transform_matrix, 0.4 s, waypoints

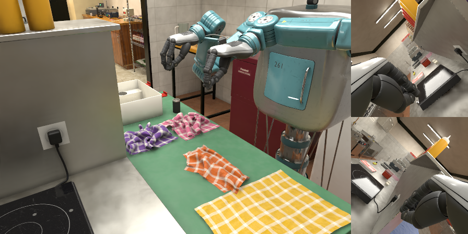R 579 -122 363, 50 -1 -87, 87 0 50, 0, tips 14 42 123, 22 51 126, 4 50 125. L 581 94 364, 49 0 -87, -87 0 -49, 0, tips 11 -46 120, 23 -47 125, 1 -52 126. Base. Camera 1006 643 601, -45 -78 -44, -86 51 -3
right matrix: 0.001 0.866 0.499 0.579 1.000 0.002 -0.005 -0.122 -0.005 0.499 -0.866 0.363; gripper: 0.000; thumb: 0.014 0.042 0.123; index: 0.022 0.051 0.126; middle: 0.004 0.050 0.125
left matrix: -0.003 -0.869 0.494 0.581 -1.000 0.005 0.002 0.094 -0.004 -0.494 -0.869 0.364; gripper: 0.000; thumb: 0.011 -0.046 0.120; index: 0.023 -0.047 0.125; middle: 0.001 -0.052 0.126
base: 0.000 0.000 0.000

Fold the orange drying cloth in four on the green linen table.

right matrix: -0.066 0.892 0.448 0.574 0.998 0.065 0.018 -0.111 -0.013 0.448 -0.894 0.334; gripper: 0.021; thumb: 0.014 0.025 0.124; index: 0.023 0.068 0.127; middle: 0.003 0.068 0.127
left matrix: -0.019 -0.898 0.439 0.568 -1.000 0.020 -0.003 0.096 -0.006 -0.439 -0.898 0.334; gripper: 0.021; thumb: 0.010 -0.025 0.123; index: 0.024 -0.067 0.128; middle: 0.001 -0.068 0.128
